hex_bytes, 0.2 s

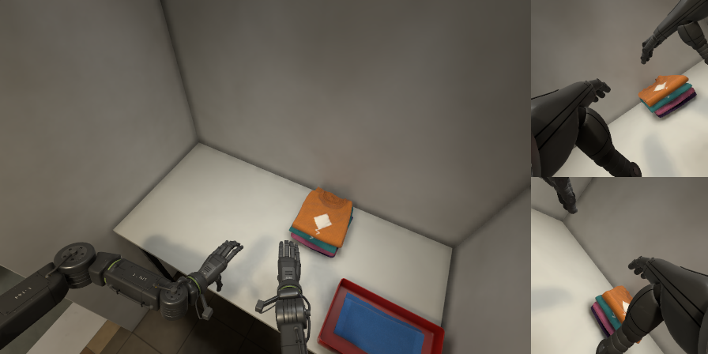R 45 844 321, 1 91 41, 3 -41 91, 81, tips 13 -31 89, 18 110 90, 3 111 90, -11 111 88, -26 104 71. L -112 845 320, 41 85 33, -45 50 -74, 81, tips 13 31 88, 18 -110 90, 3 -111 91, -11 -111 88, -26 -104 72. Base. Camera 1069, -1 78 62, 100 1 0

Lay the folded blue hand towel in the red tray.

7E680881A80080080000A8008008008008008008008008008008008008008008008087F081E80080080000B80080080080080080080080080080080080080080080080D8027FF
